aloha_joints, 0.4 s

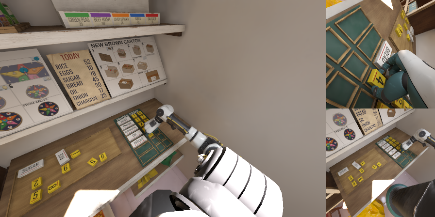R joints 8 40 101 75 -80 -81, 447 -330 34, 32 -2 -95, 10 99 2, 17, tips 15 24 124, 16 69 126, 6 45 62, -10 43 56, -22 42 51. Torso joints 448. Base. Head -45 40. Camera 51 -65 660, 54 -54 -65, -71 -71 0
[0.135, 0.704, 1.758, 1.307, -1.396, -1.421, 0.18, 0.015, 0.024, 0.124, 0.016, 0.069, 0.126, 0.006, 0.045, 0.062, -0.010, 0.043, 0.056, -0.022, 0.042, 0.051, 0.448, 0.000, 0.000, 0.000, -0.785, 0.699]

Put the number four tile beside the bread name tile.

[0.135, 0.692, 1.745, 1.296, -1.394, -1.433, 0.18, 0.015, 0.023, 0.124, 0.016, 0.069, 0.125, 0.006, 0.045, 0.062, -0.010, 0.043, 0.056, -0.021, 0.041, 0.051, 0.448, 0.000, 0.000, -0.001, -0.784, 0.699]
